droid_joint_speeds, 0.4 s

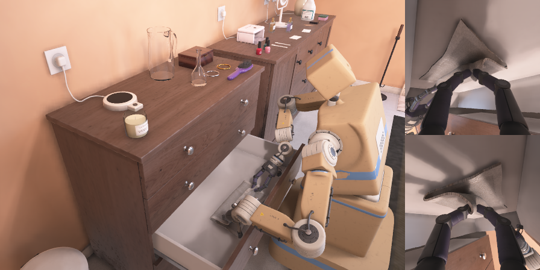R joints 98 -9 -113 100 -25 -46 28, 368 169 46, 31 65 -69, -83 54 14, 3, tips 0 -7 147, 0 13 148. L joints -15 62 31 118 -61 1 -42, 376 390 48, 39 -47 -79, 75 66 -2, 1, tips 0 9 147, 0 -9 149. Torso joints 16. Camera 28 1172 1020, 45 -70 -55, -84 -54 1

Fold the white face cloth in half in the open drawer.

[0.04, 0.01, -0.02, 0.05, -0.03, 0.03, 0.05, 1.00, 0.000, 0.000, 0.000, 0.000, 0.000, 0.000, 0.04, 0.05, -0.07, 0.03, -0.02, 0.00, 0.02, 1.00, 0.000, 0.000, 0.000, 0.000, 0.000, 0.000, 0.002]
